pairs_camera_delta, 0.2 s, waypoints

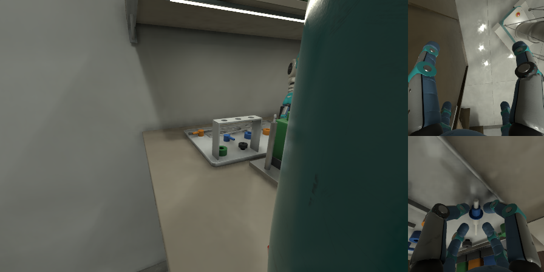R 331 -34 627, -11 99 9, 41 13 -90, 33, tips 0 -22 123, 24 0 123, 0 24 123, -26 0 123. L -444 48 -295, 0 94 35, 51 -30 81, 126, tips 0 73 123, 73 0 123, 0 -73 123, -73 0 123. Base. Head -60 20. Camera 219, 0 -94 -35

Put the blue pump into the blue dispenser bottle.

R: position x=+0 y=+6 z=+1 rotation rx=+0.1 ry=+0.0 rz=+0.0 grip=-9 thumb thumb_x=+0 thumb_y=+5 thumb_z=+0 index index_x=-5 index_y=+0 index_z=+0 middle middle_x=+0 middle_y=-5 middle_z=+0 ring ring_x=+4 ring_y=+0 ring_z=+0 | L: position x=+0 y=+0 z=+0 | base forward=+0 left=+0 turn_left=+0.0
